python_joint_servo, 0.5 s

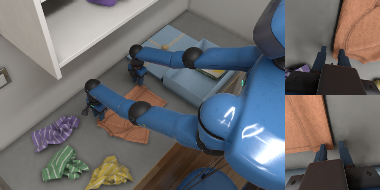R joints -8 54 21 0 -77 -82, 678 -133 32, -4 0 -100, 100 0 -4, 32. L joints -5 51 27 0 -80 -86, 679 168 34, -3 0 -100, -100 0 3, 32. Torso joints 696. Base. Camera -37 705 1333, 39 -48 -79, -77 -64 1
right.servo_j([-0.136, 0.939, 0.363, 0.003, -1.337, -1.436])
right.gripper.move(0.032)
left.servo_j([-0.079, 0.890, 0.467, 0.002, -1.390, -1.496])
left.gripper.move(0.032)
torso.move(0.696)
base.move(0.000, 0.000, 0.000)

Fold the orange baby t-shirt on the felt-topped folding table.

right.servo_j([-0.143, 0.712, 0.938, -0.004, -1.642, -1.429])
left.servo_j([-0.089, 0.708, 0.951, 0.000, -1.657, -1.472])
